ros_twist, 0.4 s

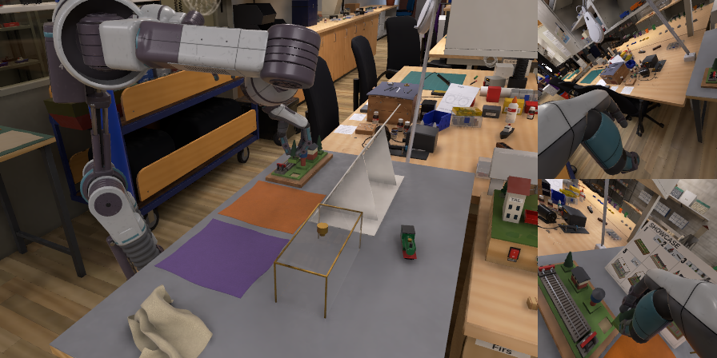R 536 -199 978, -1 1 -100, 86 -51 -1, 13, tips 21 40 153, 34 73 155, 9 73 155. L 521 403 1128, 0 1 -100, -100 0 0, 35, tips 21 -20 153, 21 -96 155, 9 -54 93. Base. Camera -98 -1350 1506, 38 82 -44, 90 -44 -3

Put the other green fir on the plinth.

right_twist: {linear: {x: 0.017, y: 0.022, z: -0.104}, angular: {x: -0.02, y: -0.01, z: -0.11}}
right_gripper: {position: 0.000}
right_thumb: {thumb_x: 0.000, thumb_y: 0.000, thumb_z: 0.000}
right_index: {index_x: 0.000, index_y: 0.000, index_z: 0.000}
right_middle: {middle_x: 0.000, middle_y: 0.000, middle_z: 0.000}
left_twist: {linear: {x: 0.000, y: 0.000, z: 0.000}, angular: {x: 0.00, y: 0.00, z: 0.00}}
left_gripper: {position: 0.035}
left_thumb: {thumb_x: 0.000, thumb_y: 0.000, thumb_z: 0.000}
left_index: {index_x: 0.000, index_y: 0.000, index_z: 0.000}
left_middle: {middle_x: 0.000, middle_y: 0.000, middle_z: 0.000}
cmd_vel: {linear: {x: 0.001, y: 0.000}, angular: {z: 0.000}}
